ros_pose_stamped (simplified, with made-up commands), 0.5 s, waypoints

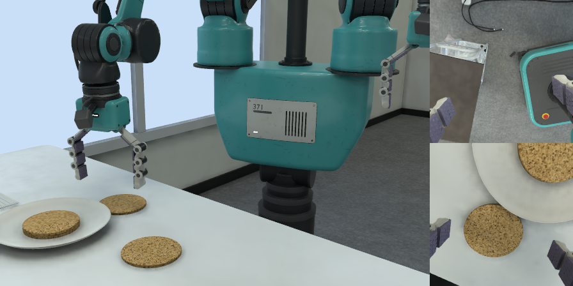R 544 -204 54, -5 0 -100, 0 -100 0, 116. L 372 324 200, 0 0 -100, 0 -100 0, 116. Camera 1246 304 363, -89 -37 -27, -39 92 0
right_pose: {position: {x: 0.5445, y: -0.2044, z: 0.0543}, orientation: {x: 1.000, y: 0.001, z: -0.024, w: 0.000}}
right_gripper: {position: 0.1159}
left_pose: {position: {x: 0.3723, y: 0.3240, z: 0.1998}, orientation: {x: -1.000, y: 0.000, z: 0.001, w: 0.000}}
left_gripper: {position: 0.1160}

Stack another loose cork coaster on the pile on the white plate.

right_pose: {position: {x: 0.5221, y: -0.1961, z: 0.0259}, orientation: {x: 1.000, y: 0.001, z: -0.001, w: 0.000}}
right_gripper: {position: 0.1160}
left_pose: {position: {x: 0.3731, y: 0.3239, z: 0.1995}, orientation: {x: -1.000, y: 0.000, z: 0.000, w: 0.000}}
